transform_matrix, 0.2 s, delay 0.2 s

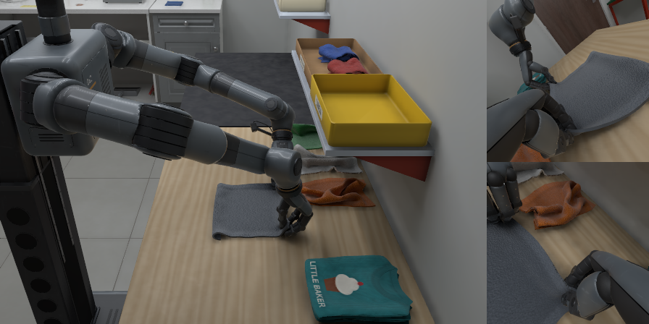R 600 -131 29, -40 0 -92, 89 25 -39, 0, tips 16 46 121, 24 56 124, 6 56 124, -13 51 121. L 598 74 22, -1 -14 -99, 1 99 -14, 0, tips 15 -45 121, 24 -54 124, 6 -55 125, -13 -49 121. Base. Camera 477 -1061 782, 1 86 -51, 100 -1 0
right matrix: -0.227 0.888 -0.400 0.600 0.969 0.248 0.000 -0.131 0.099 -0.387 -0.917 0.029; gripper: 0.000; thumb: 0.016 0.046 0.121; index: 0.024 0.056 0.124; middle: 0.006 0.056 0.124; ring: -0.013 0.051 0.121
left matrix: -1.000 0.010 -0.010 0.598 0.011 0.991 -0.136 0.074 0.008 -0.136 -0.991 0.022; gripper: 0.000; thumb: 0.015 -0.045 0.121; index: 0.024 -0.054 0.124; middle: 0.006 -0.055 0.125; ring: -0.013 -0.049 0.121
base: 0.000 0.000 0.000

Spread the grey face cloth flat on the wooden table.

right matrix: -0.229 0.887 -0.400 0.588 0.969 0.249 -0.002 -0.131 0.097 -0.388 -0.917 0.043; thumb: 0.022 0.074 0.104; index: 0.022 0.035 0.114; middle: 0.006 0.046 0.119
left matrix: -1.000 0.008 -0.016 0.586 0.010 0.991 -0.136 0.075 0.014 -0.136 -0.991 0.036; thumb: 0.022 -0.074 0.104; index: 0.022 -0.035 0.114; middle: 0.006 -0.043 0.119
